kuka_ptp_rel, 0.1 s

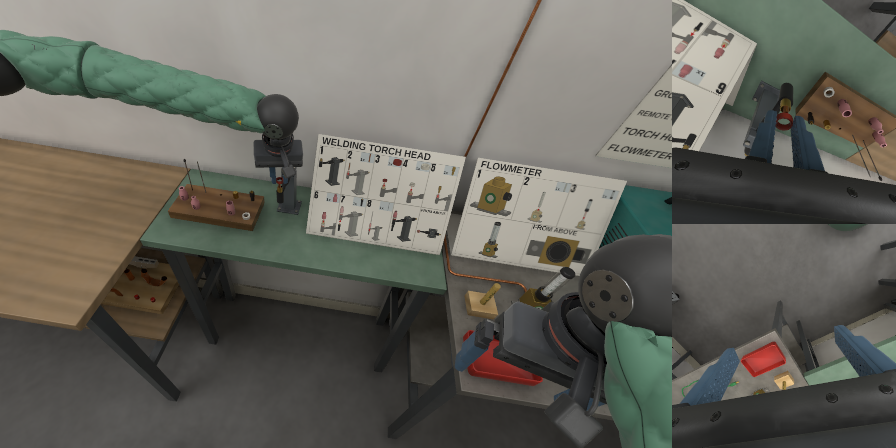R joints -37 86 65 119 101 -116 28, 498 -611 1212, 0 0 -100, 0 100 0, 110. L joints 105 14 -104 86 -89 83 -78, 854 -84 1063, 20 13 -97, -52 85 0, 19. Torso joints 665. Base. Camera 289 -422 1604, 65 19 -73, 38 -92 10

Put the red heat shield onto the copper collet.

L: PTP_REL {A1 -0.10, A2 0.05, A3 -0.06, A4 0.16, A5 -0.11, A6 -0.10, A7 0.14}
L: GRIP(12.8)
